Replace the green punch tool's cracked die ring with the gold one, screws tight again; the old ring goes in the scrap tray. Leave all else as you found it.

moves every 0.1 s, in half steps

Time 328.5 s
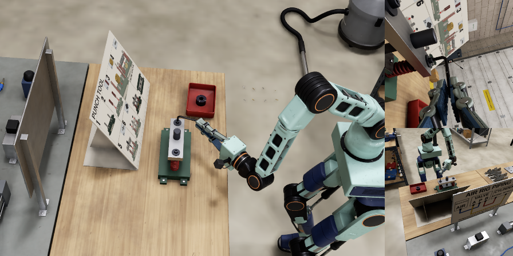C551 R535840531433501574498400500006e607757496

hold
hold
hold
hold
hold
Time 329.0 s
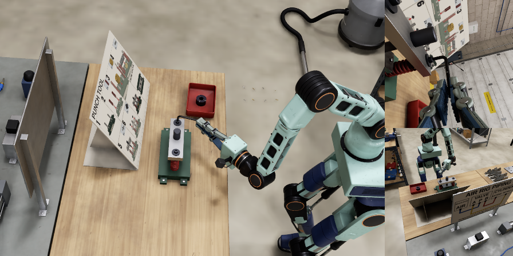C551 R535840531433501574498400500006e607756497

R500498500
R500496500
R500490500
R502488500
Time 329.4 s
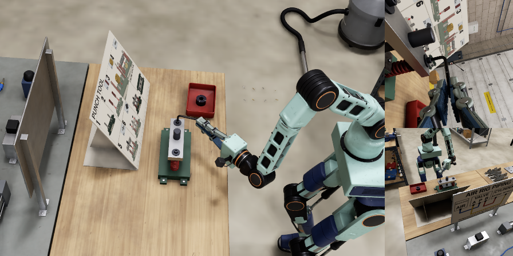C551 R535838531433501574498400500006e608755497

R502492500
hold
hold
R505484493500496500500
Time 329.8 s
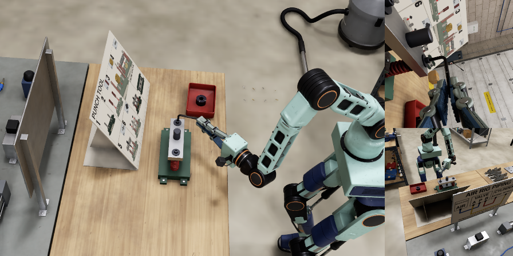C551 R535838531433501574497400500006e608755497

R512470484499492496500
R520470474498482490500
R527478465500474488500
R524484460502470486500
